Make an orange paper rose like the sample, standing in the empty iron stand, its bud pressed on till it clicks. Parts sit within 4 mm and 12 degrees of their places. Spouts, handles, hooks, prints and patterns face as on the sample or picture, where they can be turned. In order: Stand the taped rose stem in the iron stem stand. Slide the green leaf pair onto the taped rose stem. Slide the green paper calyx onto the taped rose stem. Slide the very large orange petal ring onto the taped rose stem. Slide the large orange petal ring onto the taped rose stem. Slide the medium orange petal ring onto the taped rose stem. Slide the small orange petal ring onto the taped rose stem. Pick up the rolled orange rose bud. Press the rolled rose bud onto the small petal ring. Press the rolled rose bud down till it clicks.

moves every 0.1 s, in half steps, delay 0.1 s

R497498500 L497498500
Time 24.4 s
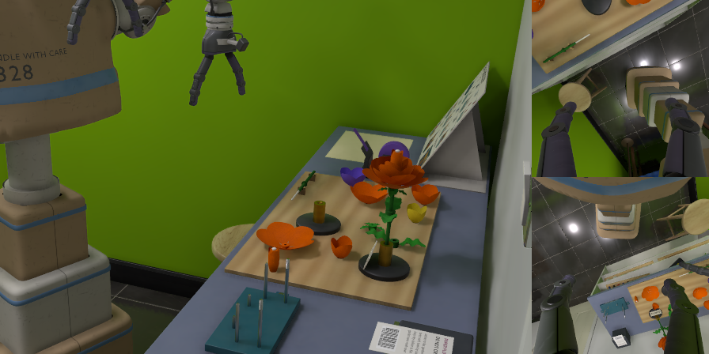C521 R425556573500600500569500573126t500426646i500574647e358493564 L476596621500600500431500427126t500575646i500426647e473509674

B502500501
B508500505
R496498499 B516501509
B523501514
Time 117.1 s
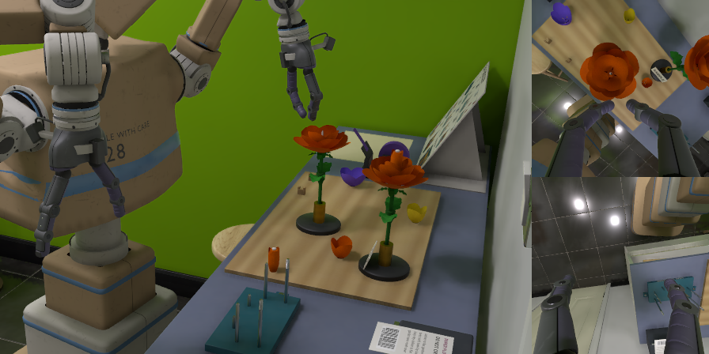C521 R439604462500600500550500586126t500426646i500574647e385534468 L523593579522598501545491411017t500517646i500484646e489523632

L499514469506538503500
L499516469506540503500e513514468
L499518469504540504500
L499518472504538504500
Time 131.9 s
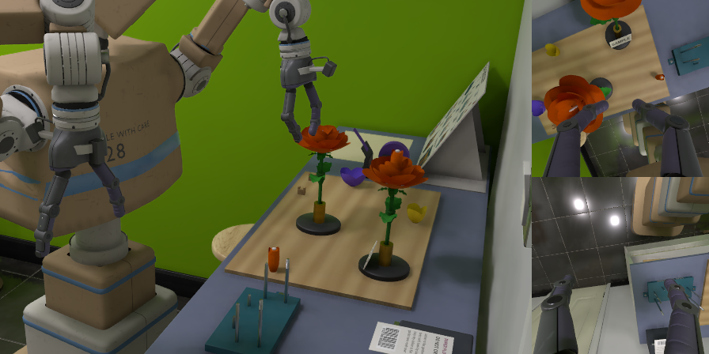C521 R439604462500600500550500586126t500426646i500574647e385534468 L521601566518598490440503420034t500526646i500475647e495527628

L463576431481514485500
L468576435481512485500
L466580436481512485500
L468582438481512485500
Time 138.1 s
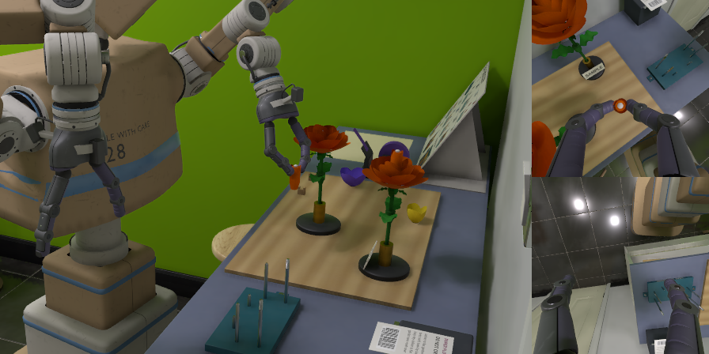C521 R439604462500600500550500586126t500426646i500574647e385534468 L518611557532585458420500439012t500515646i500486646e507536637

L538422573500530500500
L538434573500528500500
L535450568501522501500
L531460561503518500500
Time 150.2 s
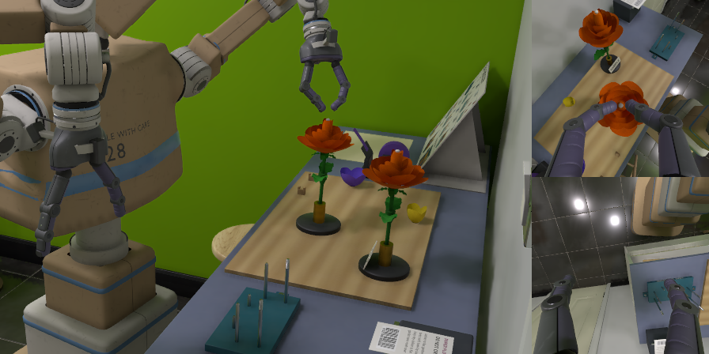C521 R439604462500600500550500586126t500426646i500574647e385534468 L535591589516585450405500469015t500517645i500486644e506547674

L499500501t500501500i500498501
L499512501
L497524500
L497528500e504510504
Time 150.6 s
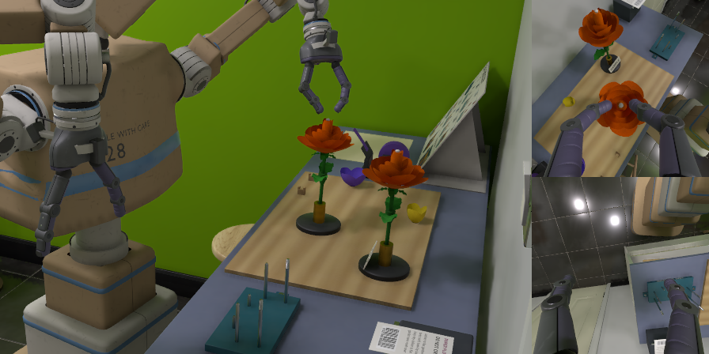C521 R439604462500600500550500586126t500426646i500574647e385534468 L535592589516585450405500469024t500521646i500480647e506548674

L497524500e502508504
L497516503
L499508501
L499504501
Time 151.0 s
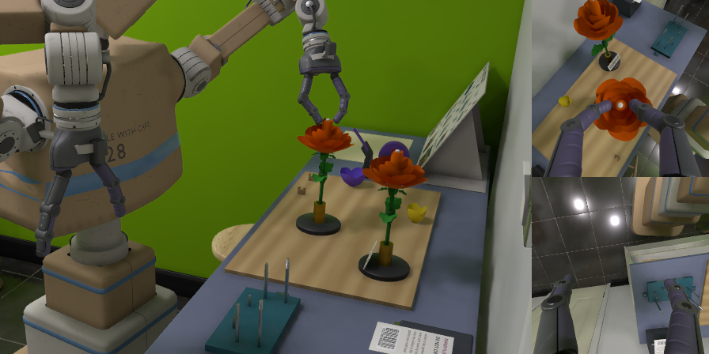C521 R439604462500600500550500586126t500426646i500574647e385534468 L535598589516585450405500469024t500521646i500480647e506550675

hold
hold
hold
Lt500495500i500505500
hold
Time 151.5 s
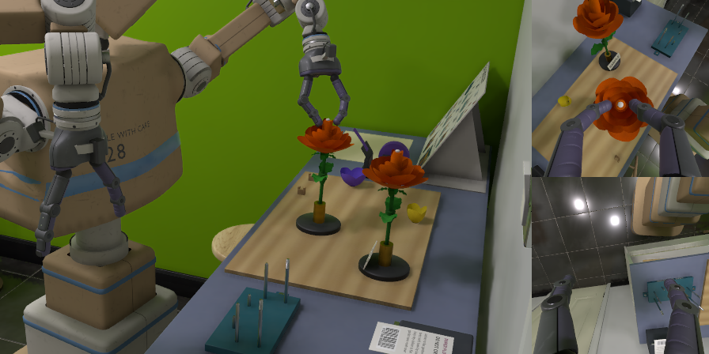C521 R439604462500600500550500586126t500426646i500574647e385534468 L535599589516585450405500469024t500520646i500480647e507550675

Lt500495500i500505500
Lt500495500i500505500
Lt500499500i500502500
Lt500497499i500506498
hold
Lt500495498i500507497
hold
Li500506498
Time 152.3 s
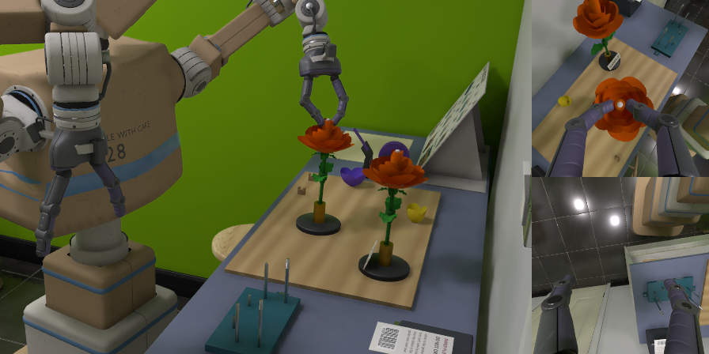C521 R439604462500600500550500586126t500426646i500574647e385534468 L535599589516585450405500469013t500515646i500485647e507550675

Lt500496499
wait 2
L497496500
L497494500
L499492501
L499492501
L497492500
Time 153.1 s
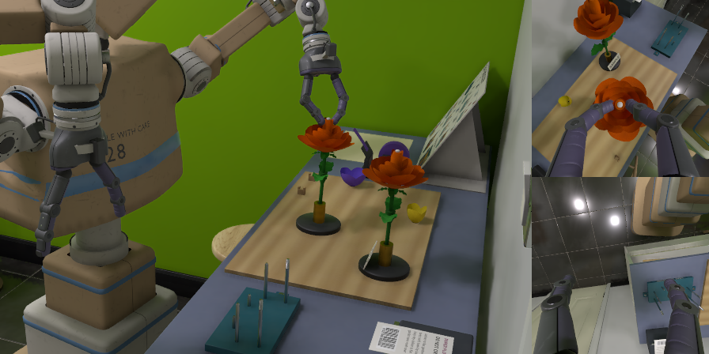C521 R439604462500600500550500586126t500426646i500574647e385534468 L535598589516585450405500469013t500515646i500485647e507550675

L497492500
hold
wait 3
L496500502
L494502500
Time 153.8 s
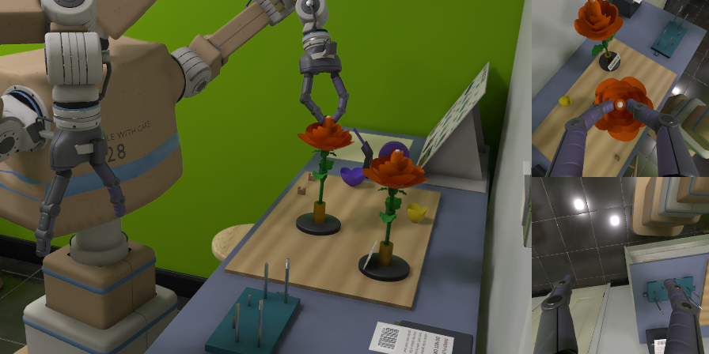C521 R439604462500600500550500586126t500426646i500574647e385534468 L535597589516585450405500469013t500515646i500485647e506550675

L492504500
L492506500
L490504499
L486500498
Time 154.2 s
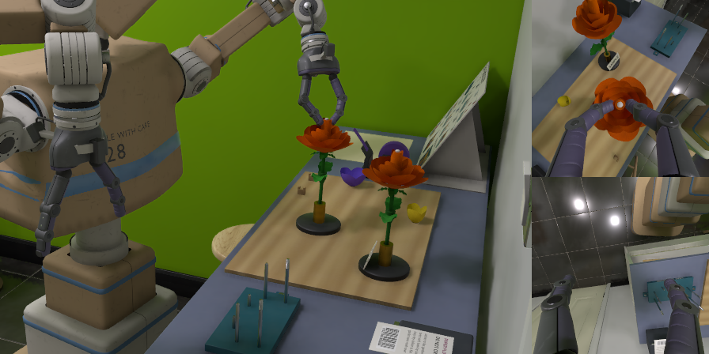C521 R439604462500600500550500586126t500426646i500574647e385534468 L534599589516585450405500469013t500515646i500485647e507550675

hold
hold
L503498503
L510498504
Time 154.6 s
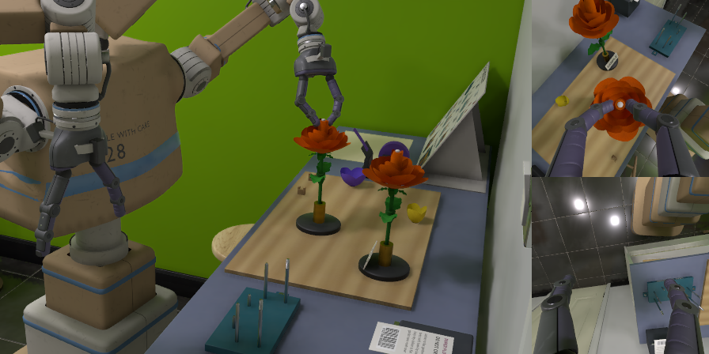C521 R439604462500600500550500586126t500426646i500574647e385534468 L533599589516585450405500469013t500515646i500485647e507550675

L509498505
L504498504
hold
hold
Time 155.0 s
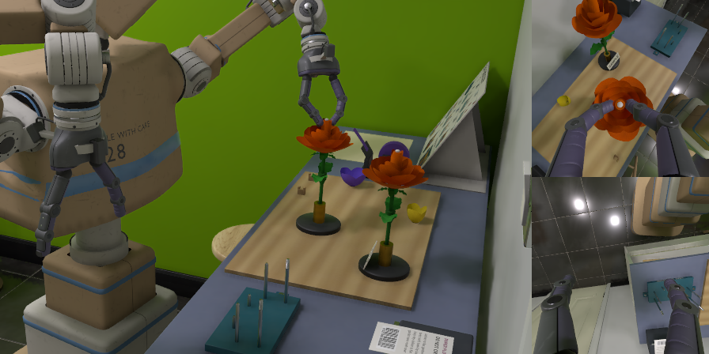C521 R439604462500600500550500586126t500426646i500574647e385534468 L535599589516585450405500469013t500515646i500485647e507551675

hold
Lt500498499i500503499
Lt500501500i500501500
Lt500502500i500498500
Lt500502500i500498500
Li500498500
hold
L497492500
L497482500
L497472500
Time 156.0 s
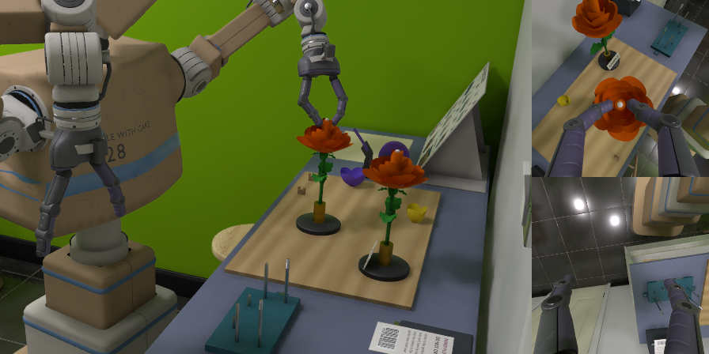C521 R439604462500600500550500586126t500426646i500574647e385534468 L535599589516585450405500469018t500518646i500483647e507551675

L497462500
L497462500
L499470501
L499482501
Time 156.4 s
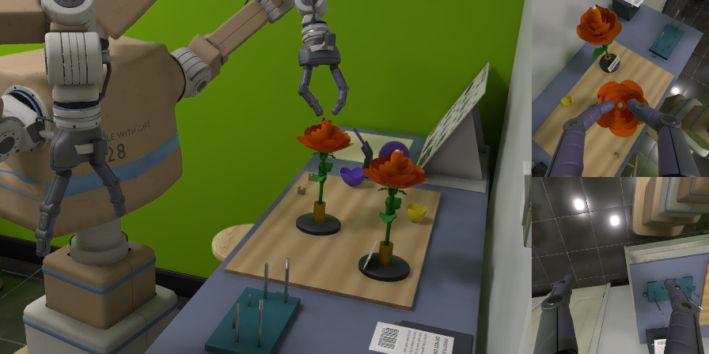C521 R439604462500600500550500586126t500426646i500574647e385534468 L535592589516585450405500469018t500518646i500483647e505548674

hold
L497494500
hold
hold
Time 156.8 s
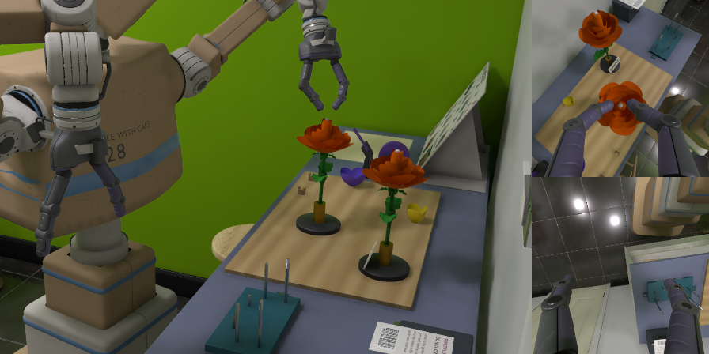C521 R439604462500600500550500586126t500426646i500574647e385534468 L535590589516585450405500469018t500518646i500483647e505547674

L499498501
hold
L499486501t500511500i500489500
L497464500t500521500i500479500
L497446500
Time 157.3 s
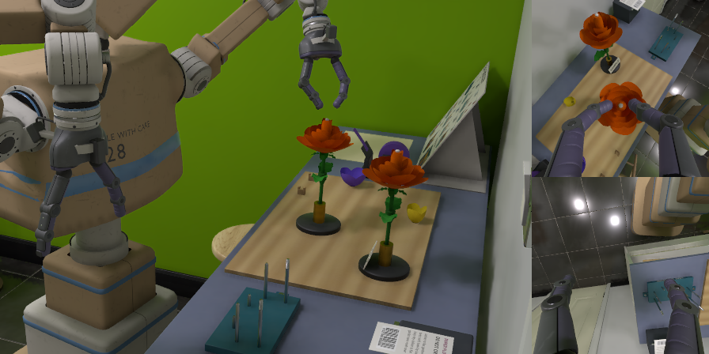C521 R439604462500600500550500586126t500426646i500574647e385534468 L535588590516585450405500469029t500523647i500478647e505546673

L497440500
L497446500
L497458500
L497470500
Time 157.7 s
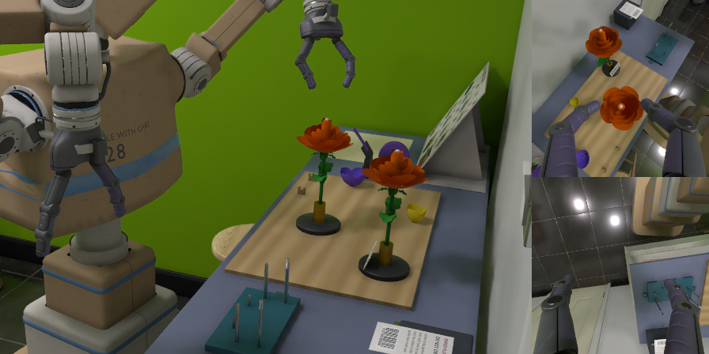C521 R439604462500600500550500586126t500426646i500574647e385534468 L535577589516585450405500470060t500538646i500462647e502541670

hold
hold
L499498501
hold
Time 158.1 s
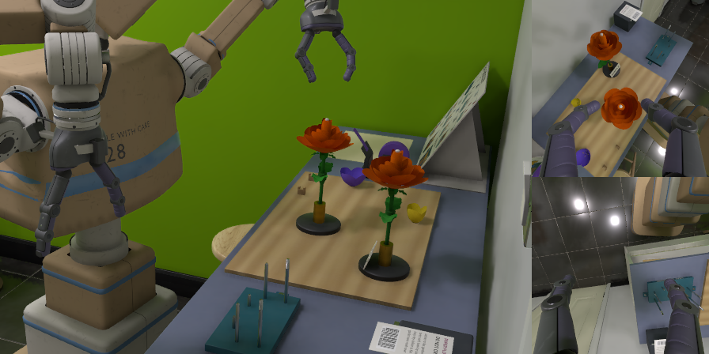C521 R439604462500600500550500586126t500426646i500574647e385534468 L535575589516585450405500469060t500539646i500462647e501539668

hold
hold
hold
hold
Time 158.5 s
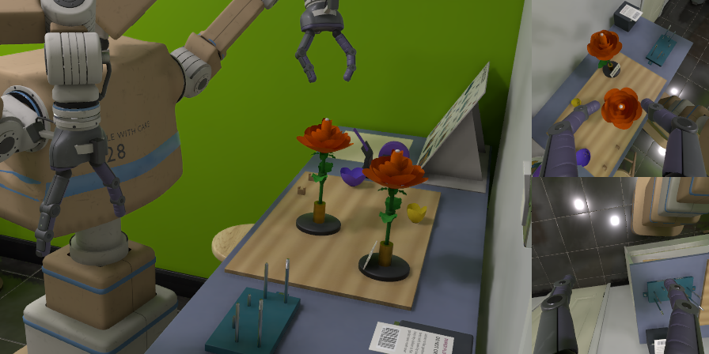C521 R439604462500600500550500586126t500426646i500574647e385534468 L535575589516585450405500469060t500539646i500462647e501539668

hold
hold
hold
hold
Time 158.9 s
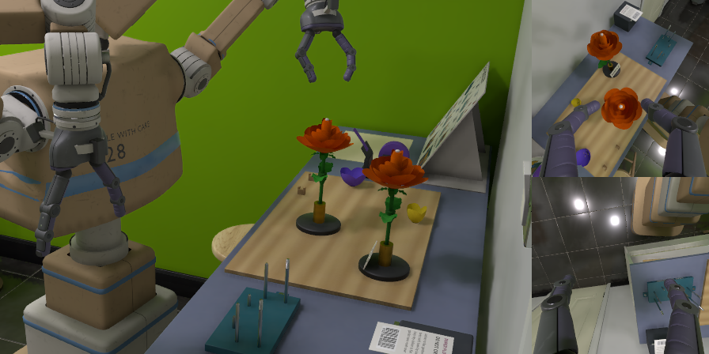C521 R439604462500600500550500586126t500426646i500574647e385534468 L535575589516585450405500469060t500539646i500462647e501539668

done
